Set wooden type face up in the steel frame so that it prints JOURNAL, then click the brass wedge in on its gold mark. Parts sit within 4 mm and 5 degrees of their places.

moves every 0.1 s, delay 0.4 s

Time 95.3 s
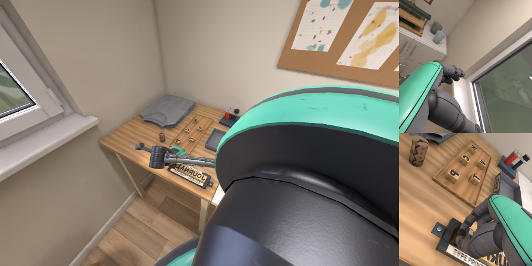C543 R476643350497600507542495590002t515534624i516558625m507545563r490543556l478542551e551596313 L367497192411523539536486592096t515512623i521394624m504394625r487393622l472396602e424528127 E448542

R502513499
R502514499
hold
hold
R503509500
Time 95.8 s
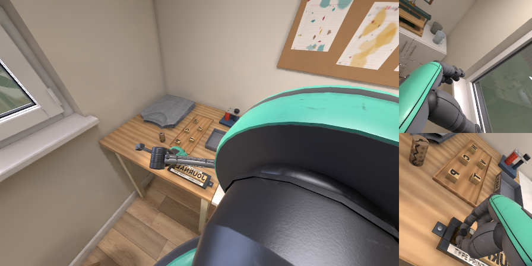C543 R476643350497600507542495590002t515535624i516558625m507545563r490543556l478542551e551597313 L367497192411523539536486592096t515512623i521394624m504394625r487393622l472396602e424528127 E448542

R502505501
R502502501
R502499501
R502498501
R501497501
hold
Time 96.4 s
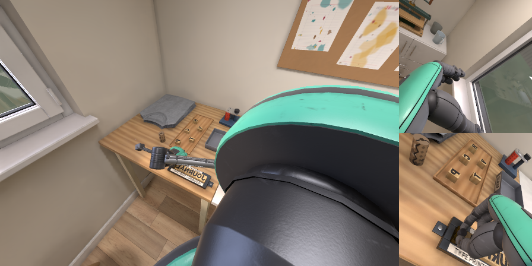C543 R476643349497600507542495591003t515534624i516558625m507545563r490543556l478542551e552597313 L367497192411524539536486592096t515512623i521394624m504394625r487393622l472396602e425528127 E448542

hold
R501499501498500501500t501511497i502491497e503496503
R502500502496500502500t500504499i500497499
R502499501497500502500t500499500i500501500
R501498501t500499500
R501495500t500499500i500502500
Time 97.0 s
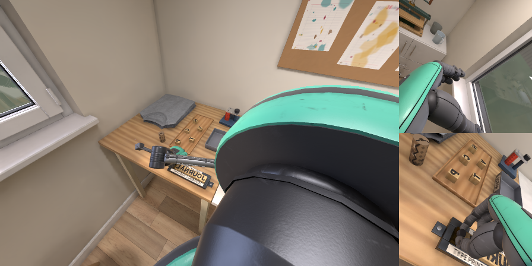C543 R476643349498600506542496591003t515534624i516558625m507545562r490543556l478542551e552596313 L367497192411524539536486592096t515512623i521394624m504394625r487393622l472396602e425527126 E448542

R501491500t500501500i499500500
R501485500499499499500t500498499i499503500
R502478499499497497500t500493499i499509500m500499504r500498503l501498502
R504466498498494496500t500487500i500514500r500497504l500499503
R503456497498493495500t500484500i500517500m500499508r500498507l501498506e501479527
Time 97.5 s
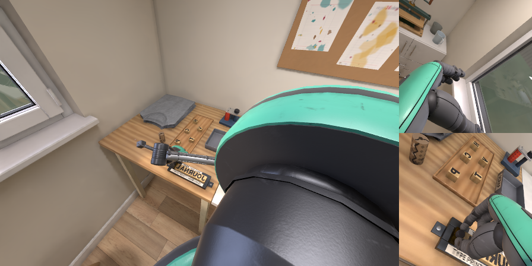C543 R477642350496600502542500591007t515531625i516560625m507545562r490543556l478542551e553595314 L367497192411523539536486592096t515512623i521394624m504394625r487393622l472396602e425527126 E448542

R502456496497490493500t500484500i500517500l500500504e501452551
R504465495497488491500t500489500m500500506r500499503l500500502e501438555
R509474496497488490500r500500502l500500502e501445539
R510482495497488489500i500502500r500500502e500459524
R508485494497489490500m500500501r500500502e498468517
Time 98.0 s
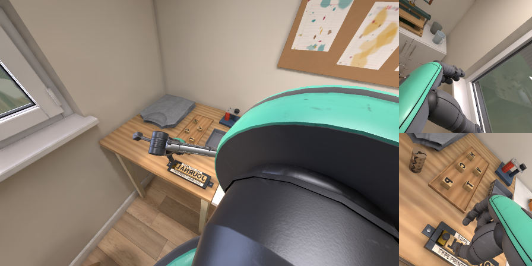C543 R478625348502600500534499594028t515517624i515577625m507543569r490540562l479540556e553585326 L367497192411523539536486592096t515512623i521394624m504394625r487393622l472396602e424528127 E448542

R506486495498491492500l500500501e498473513
R505490497499494494500r500500501e499482508
R503496499499496496500e499487505
R502500499499497498500l501499501e500494502
hold
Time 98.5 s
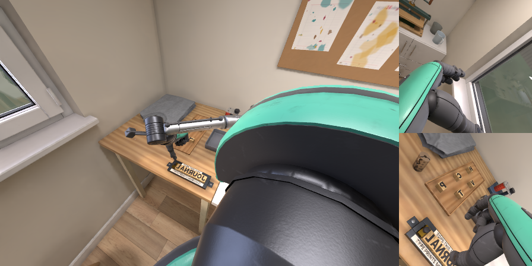C543 R483613346520598498514499599041t515508624i515585625m507543574r490540565l478540558e553563340 L367497192411523539536486592096t515512623i521394624m504394625r487393622l472396602e424528127 E448542

hold
hold
hold
hold
hold
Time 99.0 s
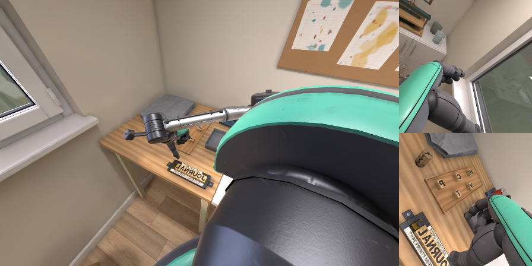C543 R485612345525597498508500600041t515508624i515585625m507543574r490540566l479539560e553560341 L367497192411523539536486592096t515512623i521394624m504394625r487393622l472396602e424528126 E448542

hold
hold
hold
hold
hold
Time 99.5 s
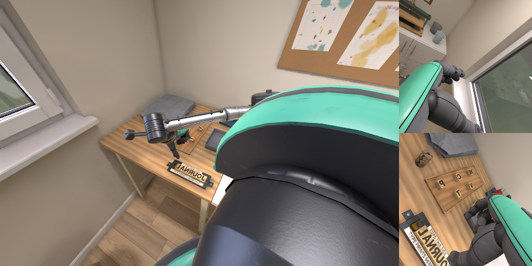C543 R485612345525597498508500600041t515508624i515585625m507543574r490540566l479539560e553560341 L367497192411523539536486592096t515512623i521394624m504394625r487393622l472396602e424528126 E448542

hold
hold
hold
hold
hold
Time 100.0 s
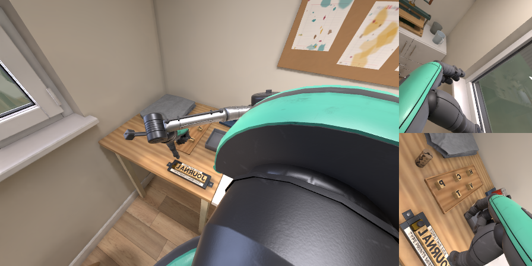C543 R485612345525597498508500600041t515508624i515585625m507543574r490540566l479539560e553560341 L367497192411523539536486592096t515512623i521394624m504394625r487393622l472396602e424528127 E448542

done
